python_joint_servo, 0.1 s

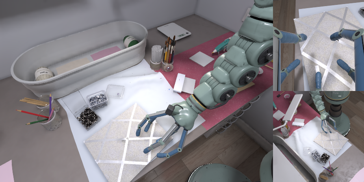R joints 18 26 26 27 83 11 -48, 492 -46 55, 57 44 -70, -9 -81 -58, 92, tips 0 -52 191, 50 -16 192, 31 42 192, -31 42 191, -49 -16 191. Torso joints 257. Camera 473 138 567, 19 -61 -77, -97 -25 -4
arm.servo_j([0.321, 0.451, 0.457, 0.473, 1.440, 0.197, -0.840])
arm.gripper.move(0.092)
arm.move_thumb(0.000, -0.052, 0.191)
arm.move_index(0.050, -0.016, 0.192)
arm.move_middle(0.031, 0.042, 0.192)
arm.move_ring(-0.031, 0.042, 0.191)
arm.move_little(-0.049, -0.016, 0.191)
torso.move(0.257)

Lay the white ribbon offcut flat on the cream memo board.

arm.gripper.move(0.093)
arm.move_middle(0.031, 0.043, 0.192)
arm.move_ring(-0.031, 0.043, 0.192)
arm.move_little(-0.050, -0.016, 0.191)
